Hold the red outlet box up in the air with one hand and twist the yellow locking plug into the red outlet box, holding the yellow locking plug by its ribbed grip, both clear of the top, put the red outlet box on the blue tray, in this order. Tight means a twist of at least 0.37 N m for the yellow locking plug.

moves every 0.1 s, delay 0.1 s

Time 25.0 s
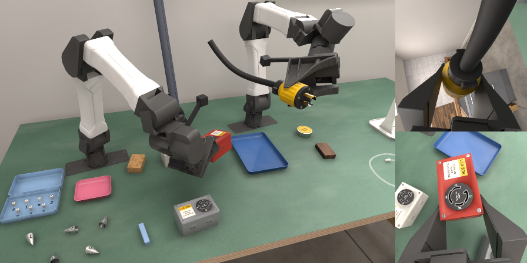C533 R508614401552573545576485436060 L550571391458531415538591515054

R490475459482522485500 L449509491510511519500
R491472457480522484500 L447509492511511519500
R490469456479521483500 L447509493511512520500
R489468456478521483500 L448508493511512520500
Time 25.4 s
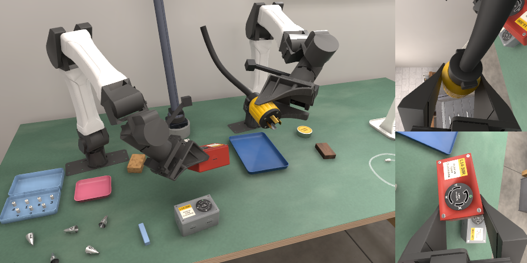C533 R502611385569572509550461423060 L531578386441534427520594528054

R489466455477521483500 L448508493512512520500
R489464455476521484500 L448507493512512519500
R490462458477519484500 L453506495510511517500
R490460463478517484500 L460504497508510515500
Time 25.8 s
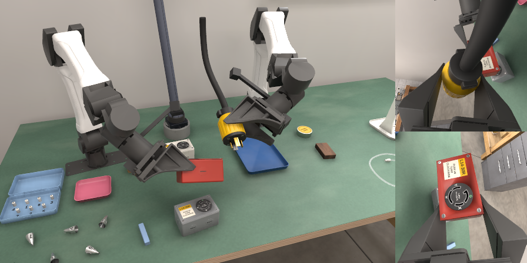C533 R496607368574561470521438425060 L512585382425530441502590543054

R493460471481512486500 L470500500506508512500
R497460479484508488500 L479495501503506509500
R501462487487504489500 L488492502
hold
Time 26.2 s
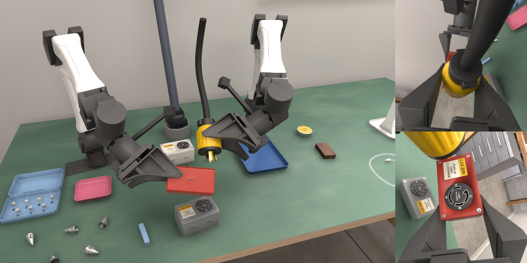C533 R491604357570550448503426433060 L501589380418526450494585553054

hold
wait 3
R506469497490499492500 L488484500497506505500
R507471500491498493500 L479479498497508506500
R506472499 L473476496497510506500
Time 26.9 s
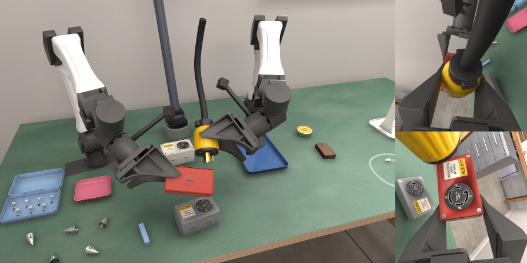C533 R491604357569549447502425434060 L499590379416525451494584553054

L473475497497510506500
L478477498497508505500
R506469497490499492500 L485481500497506505500
L488483501497505504500
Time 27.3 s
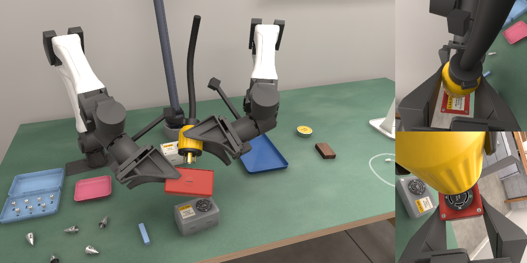C533 R491605358569550448503426433060 L491587377412522459496584554054

L489484501498505504500
L491484501
hold
hold
